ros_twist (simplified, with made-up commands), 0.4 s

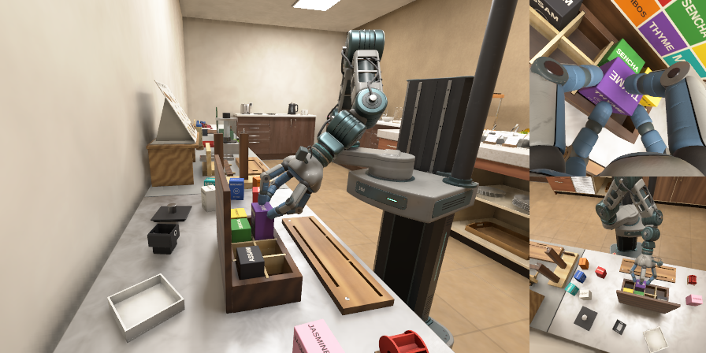R 563 22 131, 68 -20 -70, -29 -96 0, 50, tips 0 -36 157, 23 0 153, 0 34 157, -23 0 153. Camera 870 507 376, -49 -82 -28, -86 51 2

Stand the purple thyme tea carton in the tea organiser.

twist: {linear: {x: -0.002, y: 0.000, z: -0.036}, angular: {x: 0.00, y: 0.01, z: 0.00}}
gripper: {position: 0.036}
thumb: {thumb_x: 0.000, thumb_y: 0.000, thumb_z: 0.000}
index: {index_x: 0.000, index_y: 0.000, index_z: 0.000}
middle: {middle_x: 0.000, middle_y: 0.000, middle_z: 0.000}
ring: {ring_x: 0.000, ring_y: 0.000, ring_z: 0.000}
